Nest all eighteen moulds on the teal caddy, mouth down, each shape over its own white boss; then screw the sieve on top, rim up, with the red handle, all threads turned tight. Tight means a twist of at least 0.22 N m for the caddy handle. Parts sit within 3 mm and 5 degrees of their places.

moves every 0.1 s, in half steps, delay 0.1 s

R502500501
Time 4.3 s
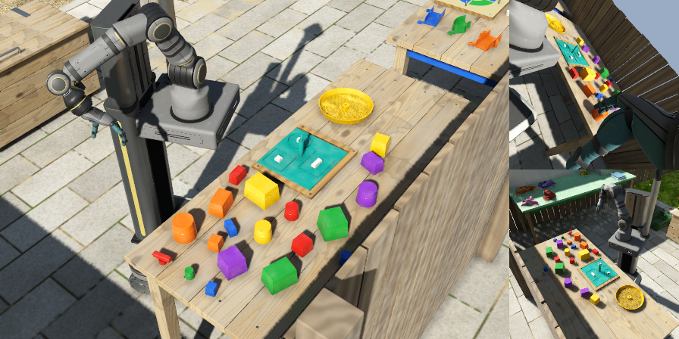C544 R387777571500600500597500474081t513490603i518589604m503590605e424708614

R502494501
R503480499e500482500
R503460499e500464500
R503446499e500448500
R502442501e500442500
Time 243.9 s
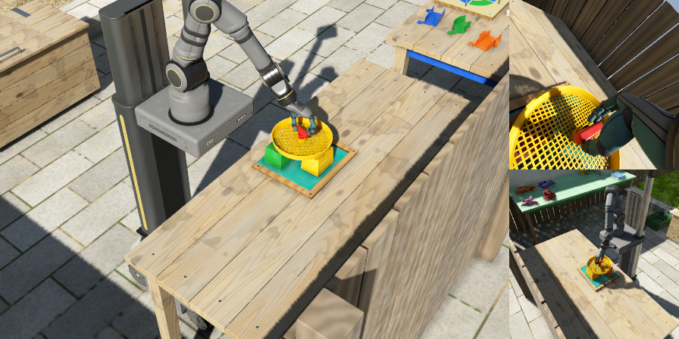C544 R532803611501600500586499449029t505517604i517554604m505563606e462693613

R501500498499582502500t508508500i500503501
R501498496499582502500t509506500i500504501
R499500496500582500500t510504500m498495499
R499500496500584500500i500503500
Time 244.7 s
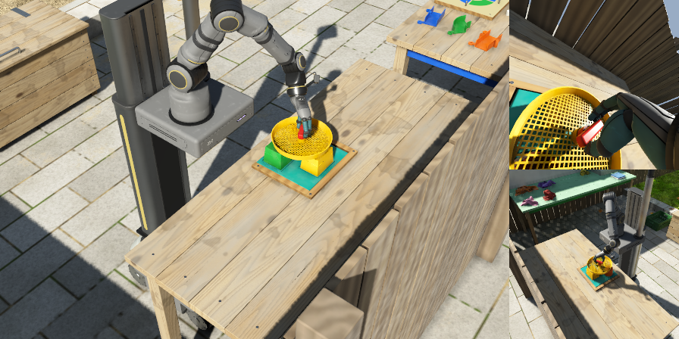C544 R533803610501600500516500401032t501517603i517559605m507564606e476700612

R495498496500576500500t513507501m496495499
R495498496500560500500
R497498497500542500500
Rt517505502
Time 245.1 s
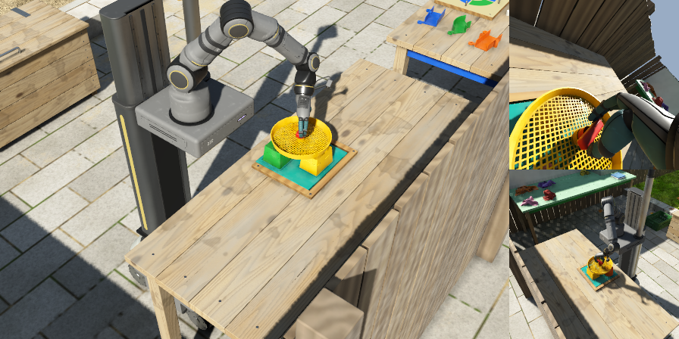C544 R533803610501600500477500403031t496517602i517558605m508564606e482705611

Ri500501500
Rt518504502m495496499
Rt518503502i500502500
hold
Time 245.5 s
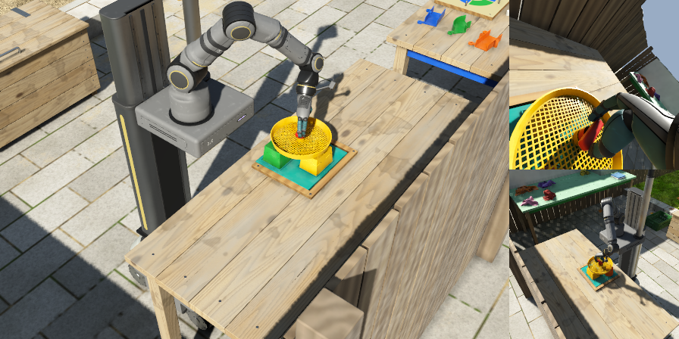C544 R533803610501600499469500405032t495517602i518558604m509564606e483706611

hold
R496500499501492503500
R496500499501476503500t518505502i500500501m495495499
R496500499501458503500t518507502i500499500
R496498499502446501500i500498500
R498498499502436501500i500499500
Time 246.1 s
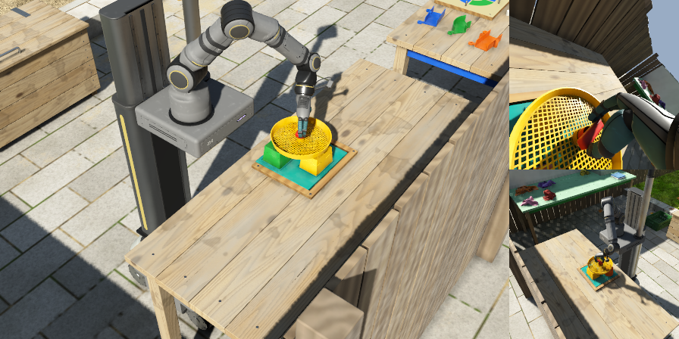C544 R533803610500600499480499402032t498516603i518558605m507564606e482704611

R498498499500428500500t512507501
R500500500500420500500t510506500i500501500
R500500500500412500500t507506500m499497499
R500500500500402500500t504505500
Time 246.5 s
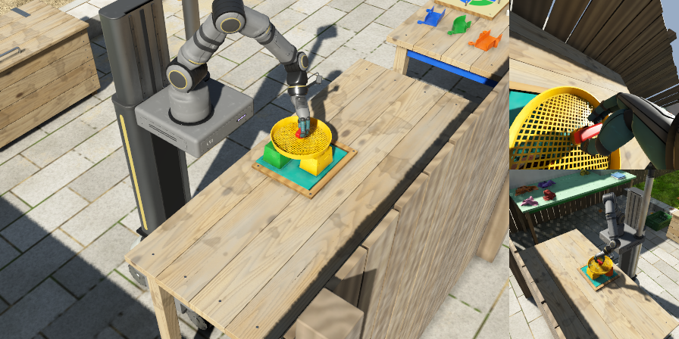C544 R532803610500600500517500401031t508516604i518557605m504561606e476700612

R499496502500400500500t501503500
R497480501499424502500t499501500m500501500
R495458503499454502500t498498500
R496428501t499497500i500502500m500503501
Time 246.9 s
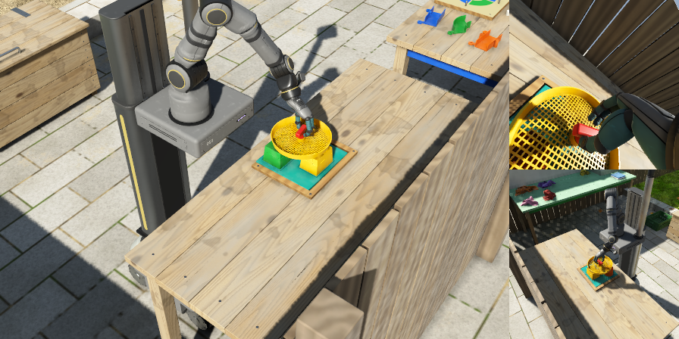C544 R533803610500600500562500421028t511518605i518558605m504560605e467695614

R496404501t501492500i500509501m500508501
R494392500t502488500i500514501m500513500
R491390501t502484500i500518501m500516500
R493406502t502482500i500518500m500517500
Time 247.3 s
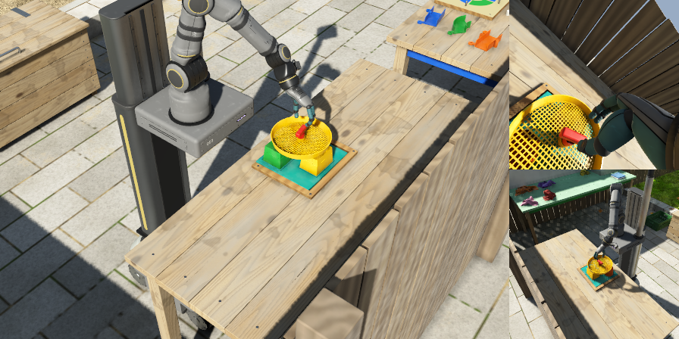C544 R532790611500600499568500427043t511511605i518566606m504567606e454690621

R495428503t501483498i500515499m500517499
R497456501t501489498i500511498m500512499
hold
R499490497m500502500
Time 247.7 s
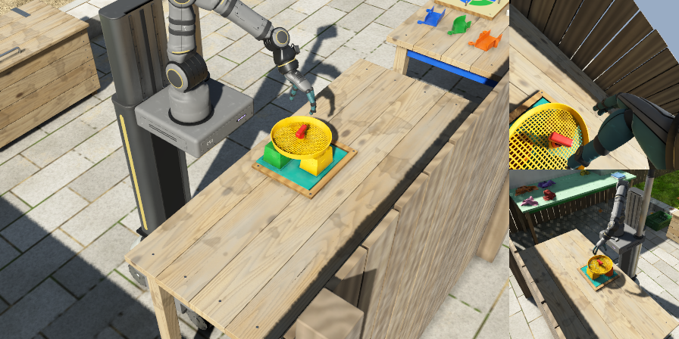C544 R531777611500600500568500427081t512491604i518586605m504587605e444689628

hold
hold
hold
hold
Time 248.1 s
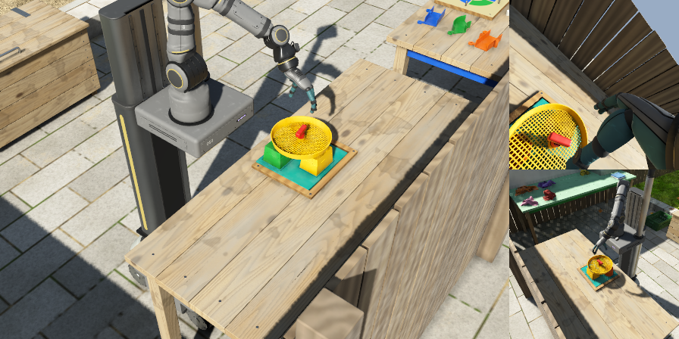C544 R531776611500600500569500427081t513489603i518589604m504590605e443689629

hold
hold
hold
hold
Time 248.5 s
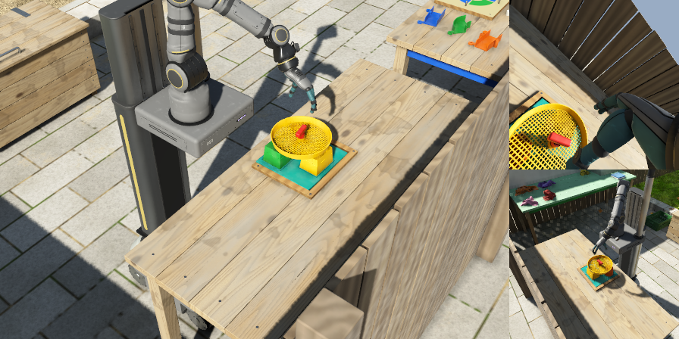C544 R531776611500600500568500427081t513489603i518589604m504590605e443689629

R501500498
hold
hold
hold
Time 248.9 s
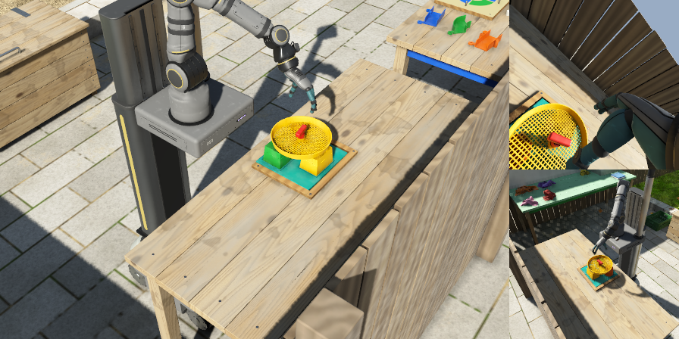C544 R531776611500600500568500427081t513489603i518589604m504590605e443689629

done
